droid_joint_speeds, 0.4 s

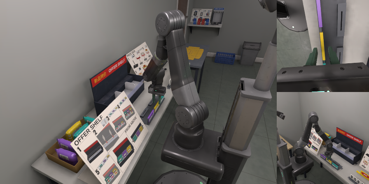R joints 32 32 114 0 34 -121, 322 -239 77, 0 0 -100, 100 -1 0, 30. Torso joints 508. Base. Camera 4 684 784, 37 -75 -54, -91 -42 -4

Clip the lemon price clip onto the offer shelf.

[0.00, 0.17, 0.02, 0.00, -0.19, 0.00, 0.73, 0.000, 0.000, 0.000, 0.000]
